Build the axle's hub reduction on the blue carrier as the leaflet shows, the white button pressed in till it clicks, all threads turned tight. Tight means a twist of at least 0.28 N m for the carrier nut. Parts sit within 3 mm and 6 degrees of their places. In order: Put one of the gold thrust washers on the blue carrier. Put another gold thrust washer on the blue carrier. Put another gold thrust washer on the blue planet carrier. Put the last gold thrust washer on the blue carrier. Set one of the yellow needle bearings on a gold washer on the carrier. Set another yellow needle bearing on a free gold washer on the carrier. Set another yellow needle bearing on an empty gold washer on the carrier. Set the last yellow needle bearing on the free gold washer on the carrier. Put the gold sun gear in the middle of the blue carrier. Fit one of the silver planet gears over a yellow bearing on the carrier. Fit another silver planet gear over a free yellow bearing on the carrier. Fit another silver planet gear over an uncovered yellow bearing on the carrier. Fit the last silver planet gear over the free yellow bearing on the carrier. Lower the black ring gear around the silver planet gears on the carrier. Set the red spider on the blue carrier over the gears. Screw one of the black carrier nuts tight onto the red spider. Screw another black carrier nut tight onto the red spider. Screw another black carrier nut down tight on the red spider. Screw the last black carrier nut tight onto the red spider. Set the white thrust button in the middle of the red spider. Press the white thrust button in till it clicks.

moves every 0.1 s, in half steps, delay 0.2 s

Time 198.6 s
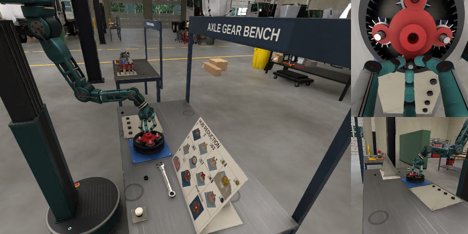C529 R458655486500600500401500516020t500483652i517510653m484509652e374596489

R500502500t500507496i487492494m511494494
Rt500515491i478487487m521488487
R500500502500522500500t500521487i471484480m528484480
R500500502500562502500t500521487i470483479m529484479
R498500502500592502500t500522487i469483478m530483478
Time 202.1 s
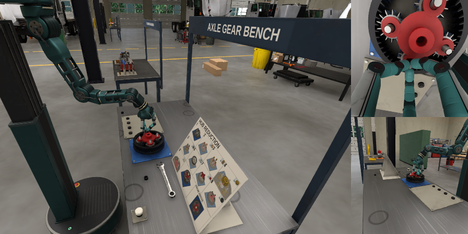C529 R458654485500600500401500489006t500492648i510506650m488507650e375596487

Rt500483505i511506503m491505503
R500508502i510506503m493504503
Rt500498501i504502501m498501501
R498498500498498500500t500502500i500500501
R498492500500480500500i498499500
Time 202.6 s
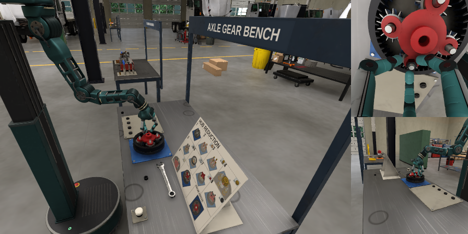C529 R458655486500600500401500489032t500475653i522512653m480512653e375596487

R498486500500454500500
R500488498500426500500
R500496498500402500500i499499500
R502500498500390500500
R502500498500384498500
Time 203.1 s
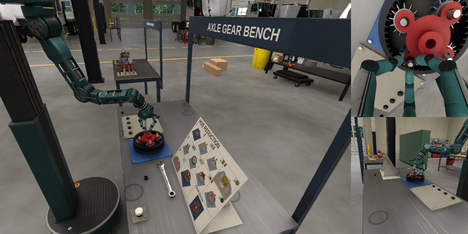C529 R458653486500600500419499441029t500478653i520511653m480511653e378594485

R502500498499384496500
R502500498499384494500
R502500500497384495500
R500498500496382497500
R500498500496382499500
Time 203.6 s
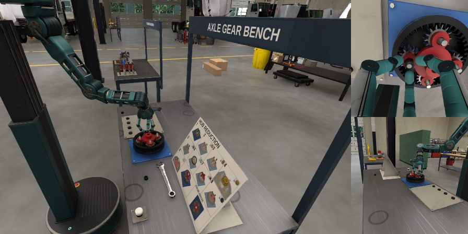C529 R458653486504600500502500400028t500478653i519511653m480511653e390588481

R502500500496384501500
R502500502494384501500
R500498502494384501500
R500498502496384501500
R502500502496384501500
